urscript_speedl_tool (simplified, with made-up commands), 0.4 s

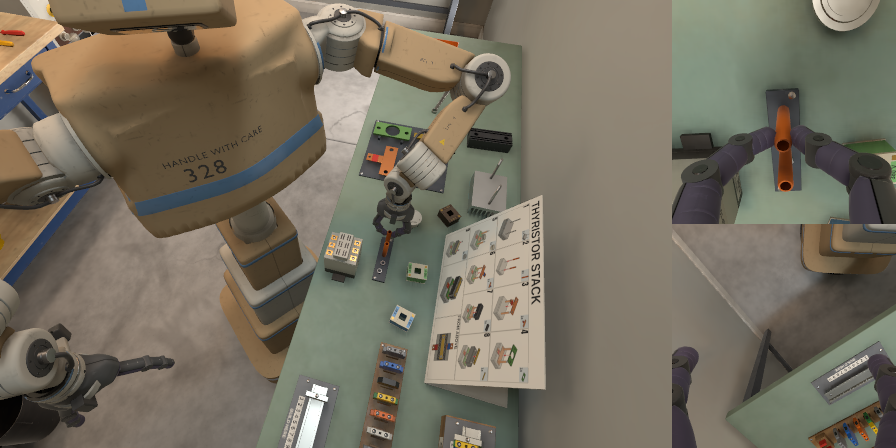R -348 628 65, 0 100 0, 82 0 57, 126, tips 0 -74 146, 0 74 147. L 144 847 484, 0 100 0, 96 0 -28, 9, tips 0 12 146, 0 -13 147. Base. Camera 918, 0 86 52, 100 1 0

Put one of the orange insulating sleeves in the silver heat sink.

right: speedl(in_tool([0.000, 0.000, 0.000, 0.00, 0.00, 0.00]), a=5)
right: rq_move(0)
right: set_thumb([0.000, 0.000, 0.000])
right: set_index([0.000, 0.000, 0.000])
left: speedl(in_tool([-0.001, 0.000, -0.033, 0.00, 0.00, 0.00]), a=5)
left: rq_move(255)
left: set_thumb([0.000, 0.000, 0.000])
left: set_index([0.000, 0.000, 0.000])
set_base([0.000, 0.000, 0.000])
